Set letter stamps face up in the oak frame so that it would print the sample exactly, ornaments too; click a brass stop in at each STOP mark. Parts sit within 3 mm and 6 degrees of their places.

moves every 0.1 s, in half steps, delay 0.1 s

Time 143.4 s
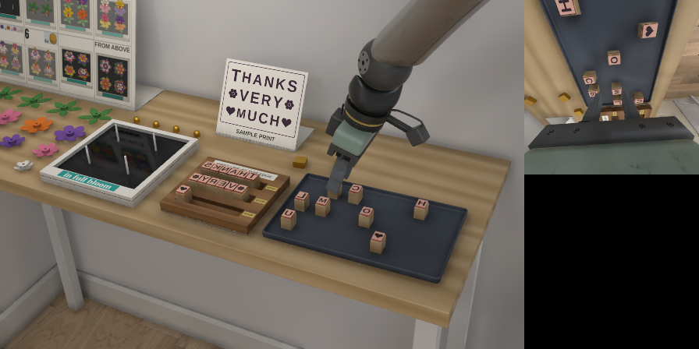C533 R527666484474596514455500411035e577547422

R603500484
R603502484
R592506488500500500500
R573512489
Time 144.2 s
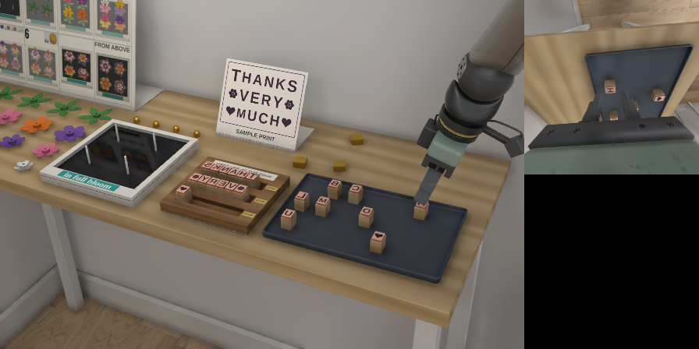C533 R559669479474596513456500410035e597540423

hold
hold
R500508500
R500518500
R501526502
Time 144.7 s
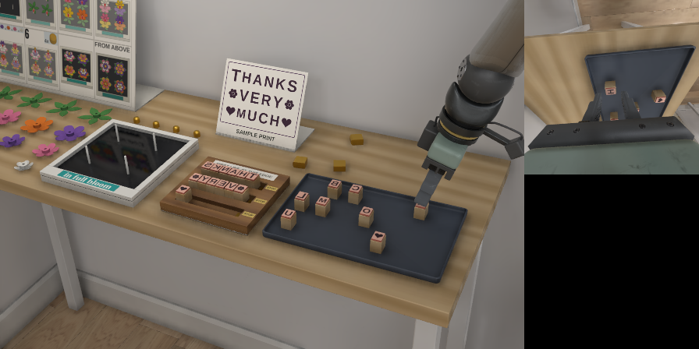C533 R559670479474596513456500410035e597541424

R501528502
R503522501
R502514499
R500506500
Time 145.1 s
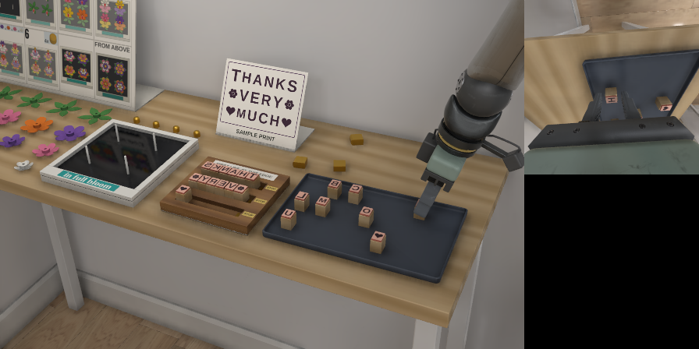C533 R559676479474596513456500410035e596543429

hold
hold
R500500500500498500465
hold
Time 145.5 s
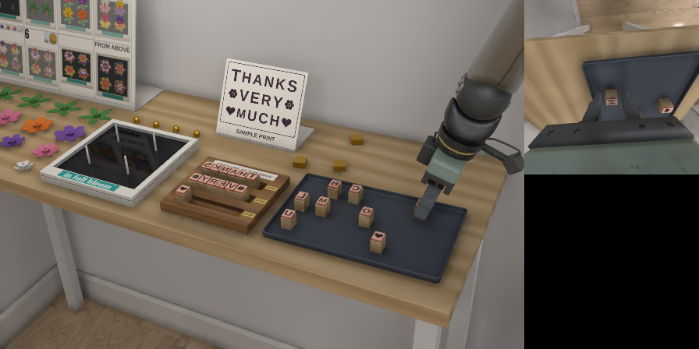C533 R559677479474596513456500410035e596544430

R500500500500500500500
hold
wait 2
R500488500
R498472501
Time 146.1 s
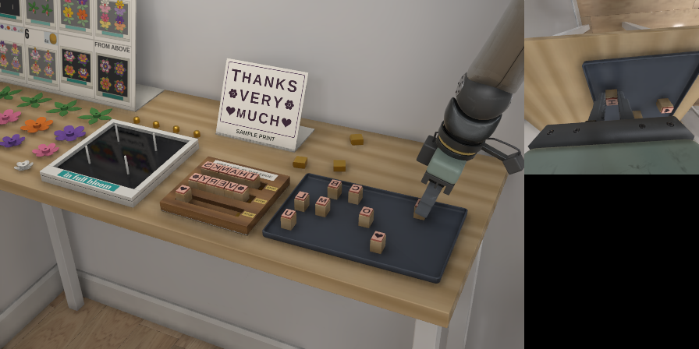C533 R559677479474596513456500410021e596544430

R486450501
R467440504
R435460508
R404486513
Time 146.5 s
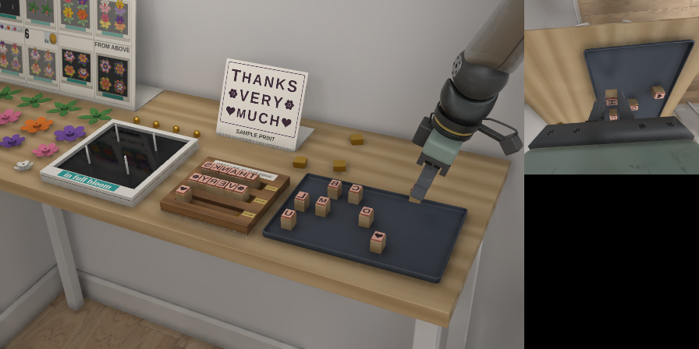C533 R556667480474596513456500410021e596540421

R392500514500502500500
R394500513
R393500511
R392500514e431532499
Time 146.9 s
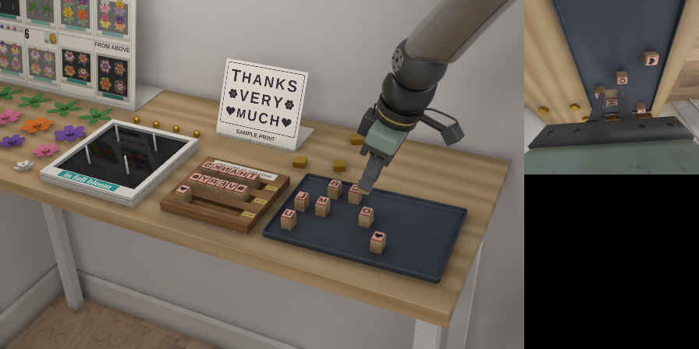C533 R533665483474596513456500410021e583545422

R392500514
R392500514
R394500515
R394500513500502500500
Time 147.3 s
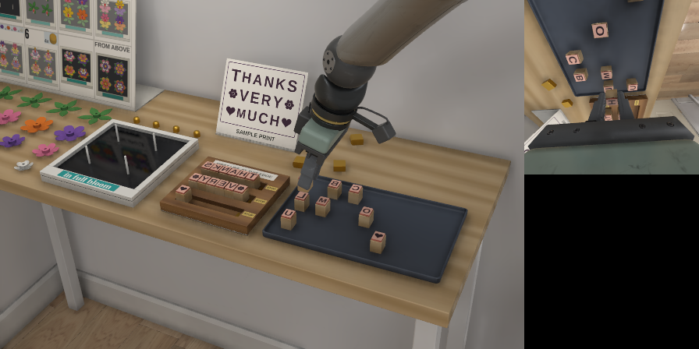C533 R509665486474596513456500410021e568553422

R394500513
R392500514
R392500514
R397502512
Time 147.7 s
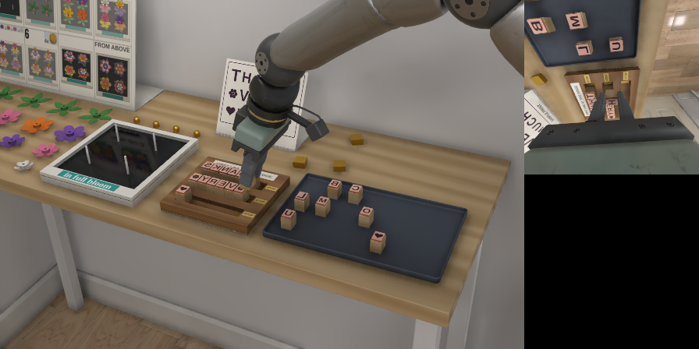C533 R488665488475596513455500411021e554565423

R414514512
R435526508
R464528506
R488524502501502502500
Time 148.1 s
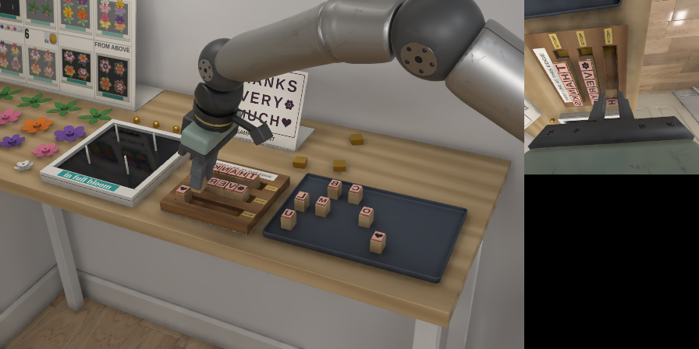C533 R466668491475596513455500411021e544581427

R498514501
hold
R502500499
hold
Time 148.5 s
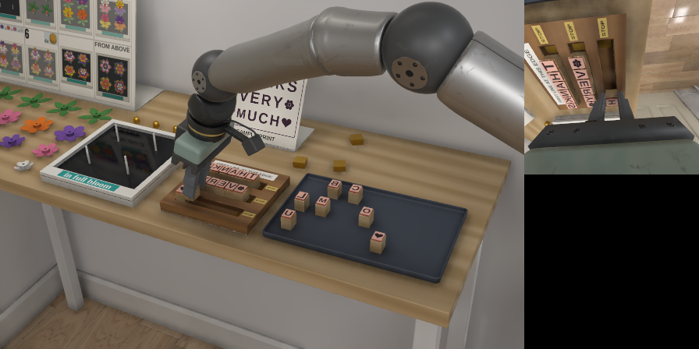C533 R464672491474596513454500411021e543583427

hold
hold
R501506502
R501510502
R501514502
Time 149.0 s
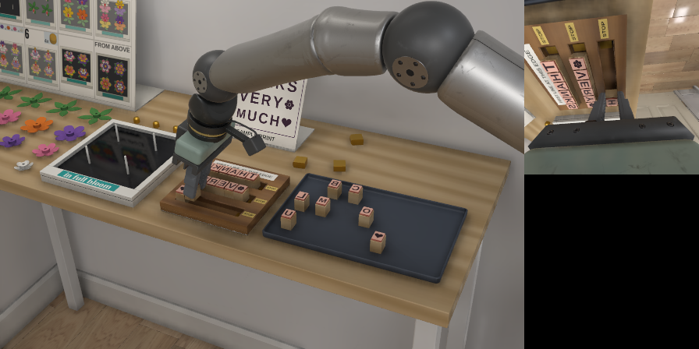C533 R464672491474596513454500411021e543583427

R500514500
R500512500
R498508501
hold
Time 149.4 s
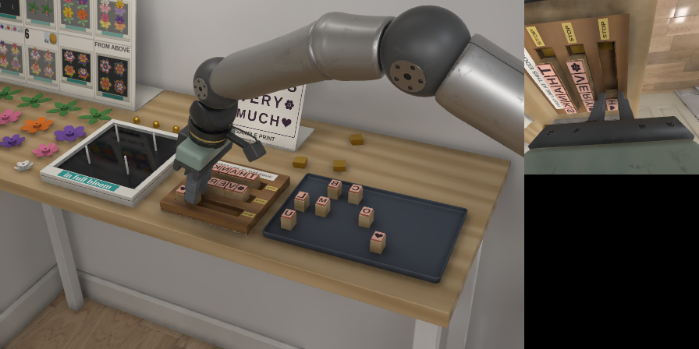C533 R464675491474596513454500411021e542585428

R496502501
hold
hold
R500500500501500502514
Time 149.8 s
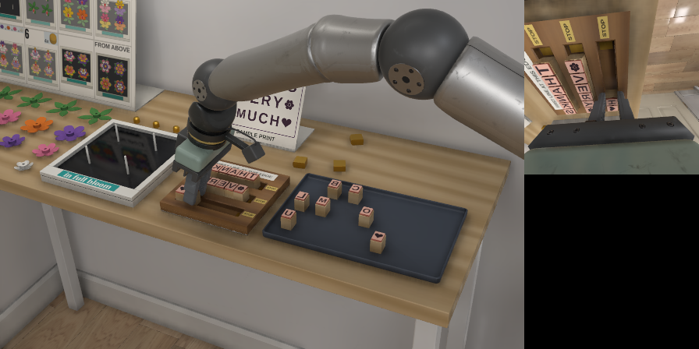C533 R464675491474596513454500411021e542586428

hold
hold
hold
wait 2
R500490500
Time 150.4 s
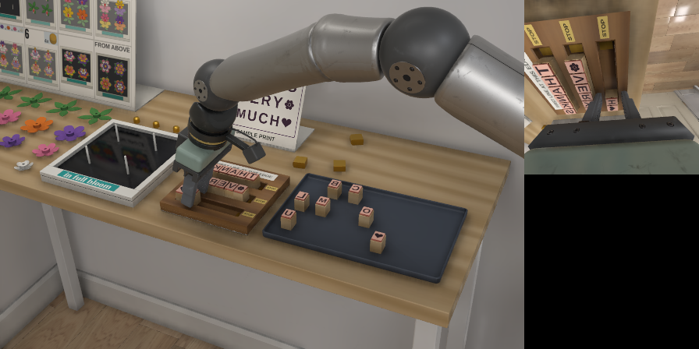C533 R464675491474596514454500411035e542585428

R503476501
R520458501
R541452501
R568466499500498500500e535438486
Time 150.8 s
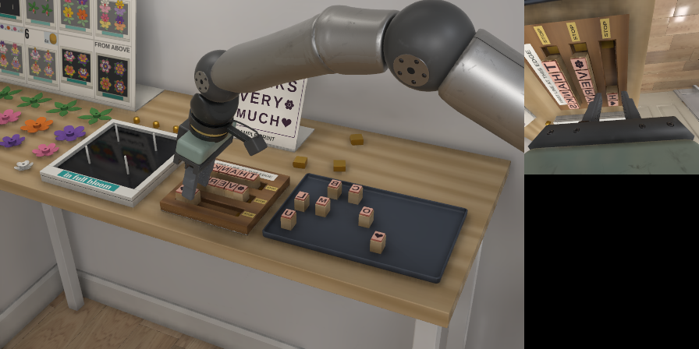C533 R465672492474596514454500411035e544581427

R590490499
R601498500
R603498501
R601500500499498498500
